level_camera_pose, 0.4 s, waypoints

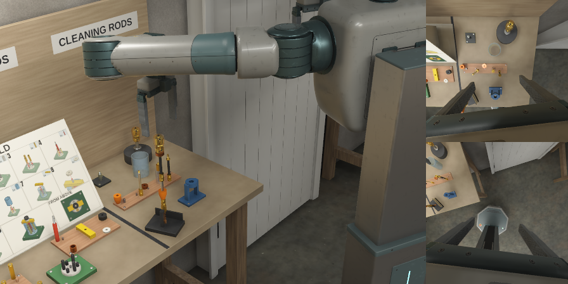R 299 576 1614, 0 100 0, 92 0 40, 128. L -182 811 1587, 1 100 -1, 55 0 83, 128. Base. Camera 1032, -1 48 87, 100 2 0
R575644654500600500592500540128 L454703647501600499555500583128 B500500500

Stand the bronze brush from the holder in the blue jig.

L454723647500600500543500590128
